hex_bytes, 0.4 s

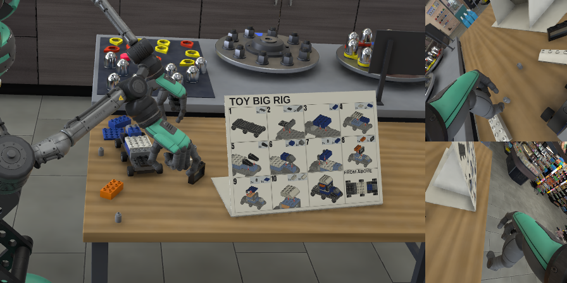R -22 824 1436, 1 100 0, 97 -1 -23, 39, tips 15 10 115, 15 84 116, 6 43 74, -10 41 66, -21 39 59. L -45 908 1897, -1 100 0, -100 -1 2, 13, tips 15 -27 124, 15 -67 126, 6 -44 74, -10 -40 66, -21 -39 59. Base. Camera 969, 4 46 89, 100 -8 0

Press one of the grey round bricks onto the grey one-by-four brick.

80080080080080080097F8008008008008008008008008008008008008008008008007F89838267F77E7DB8800800800800800800800800800800800800800800800800800800
